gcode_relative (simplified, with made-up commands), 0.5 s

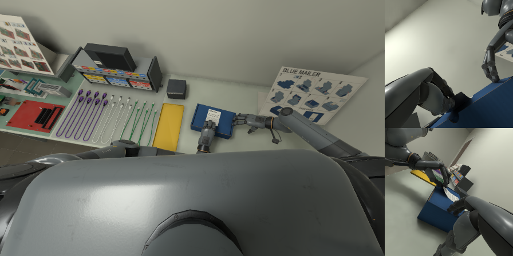R 367 -304 872, 9 27 -96, 47 83 28, 96, tips 17 -11 123, 28 100 125, 6 104 125, -18 104 121. L 380 -125 904, 84 -27 -47, -46 11 -88, 0, tips 16 -40 123, 24 -52 124, 6 -53 124, -13 -48 120. Base. Head -3 69. Camera 104 -1 1568, 36 -2 -93, -5 -100 0

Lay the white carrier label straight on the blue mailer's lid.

T1 G91 G1 X0.0 Y0.0 Z0.0 A0.0 B0.0 C0.0 S81.5
T1 M100 (index) 0.0 -1.0 0.9
T1 M100 (middle) 0.0 1.4 -0.1
T2 G91 G1 X-1.3 Y0.4 Z-2.3
T2 M100 (thumb) -0.1 1.8 0.7
T2 M100 (index) 0.4 -1.2 0.4
